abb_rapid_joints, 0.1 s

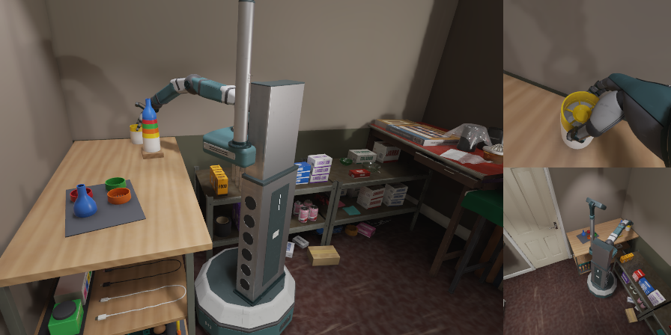R joints -3 75 44 15 44, 881 72 900, 25 43 -87, 86 -51 0, 82, tips 15 -1 124, 20 95 126, 4 96 125. Torso joints 679. Base. Camera -735 936 1403, 57 -72 -40, -76 -64 6
MoveAbsJ [-2.7,74.9,44.4,14.6,43.8], vmax, fine, tool0;
g_MoveTo 81.5;
Set_thumb [15.3,-1.1,124.3];
Set_index [20.3,95.2,125.7];
Set_middle [4.2,95.7,125.2];
Set_torso [678.5];
Set_base [0.0,0.0,0.0];

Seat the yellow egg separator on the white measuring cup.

MoveAbsJ [-2.7,75.0,44.3,14.6,43.8], vmax, fine, tool0;
g_MoveTo 68.4;
Set_thumb [15.4,-2.2,124.3];
Set_index [20.5,96.2,125.7];
Set_middle [4.3,96.7,125.2];
